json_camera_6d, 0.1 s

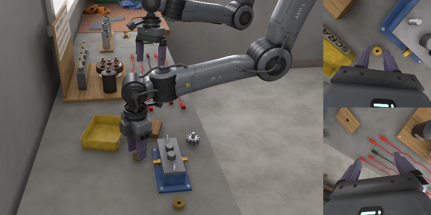R -42 -176 1172, -3 93 37, -78 -25 57, 94. L -73 130 938, -1 86 50, 57 42 -70, 40. Base. Camera 1465, 0 -87 -50
{"right": {"position": [-0.042, -0.176, 1.172], "rotation": [-0.625, 0.267, -0.733, -0.780, -0.254, 0.573], "gripper": 0.094}, "left": {"position": [-0.073, 0.130, 0.938], "rotation": [0.819, -0.281, 0.500, 0.573, 0.417, -0.705], "gripper": 0.040}, "base": [0.000, 0.000, 0.000]}

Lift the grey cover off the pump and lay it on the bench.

{"right": {"position": [-0.041, -0.176, 1.173], "rotation": [-0.625, 0.267, -0.733, -0.780, -0.254, 0.573], "gripper": 0.094}, "left": {"position": [-0.070, 0.092, 0.915], "rotation": [0.874, -0.219, 0.433, 0.485, 0.446, -0.752], "gripper": 0.076}, "base": [0.000, 0.000, 0.000]}
